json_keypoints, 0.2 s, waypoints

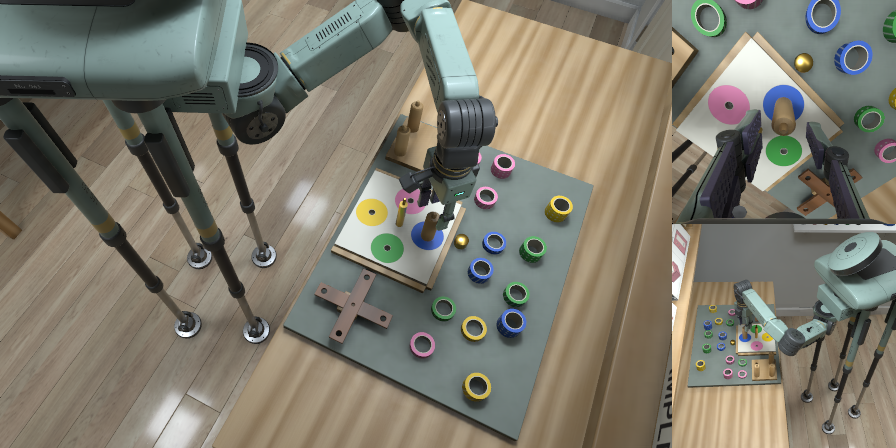R 590 -204 1000, 0 0 -100, 34 -94 0, 46. Base. Camera 419 -686 1819, -2 48 -88, 100 3 0
{"arm": {"points": [589.8, -203.4, 1119.6, 578.9, -173.0, 999.5, 601.2, -234.7, 999.7]}, "base": [0.0, 0.0, 0.000]}

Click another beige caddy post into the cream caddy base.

{"arm": {"points": [582.1, -167.4, 1164.4, 570.4, -137.5, 1044.2, 592.8, -199.2, 1044.6]}, "base": [0.2, 0.0, 0.000]}
